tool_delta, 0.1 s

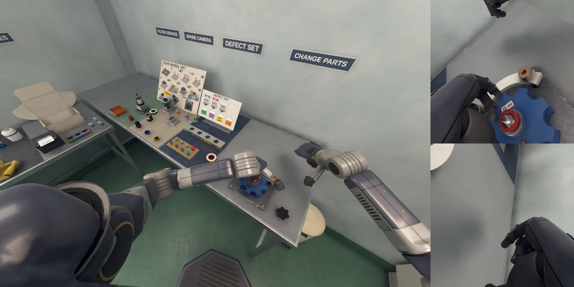R 405 519 387, 49 83 28, -50 0 87, 39, tips 15 10 124, 15 84 125, 7 43 74, -10 40 66, -21 40 59. L 169 547 313, 0 100 0, -64 0 -77, 58, tips 18 -3 122, 17 -97 124, 5 -55 108, -10 -40 66, -22 -39 59. Base. Camera 1512, 0 73 68, 100 0 0

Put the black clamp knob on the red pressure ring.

R500500500t500500500i500500500m500500499r500500500l499500499 L500500500500500500538t499515502i506493501m501451517r500500500l500500500 B500500500
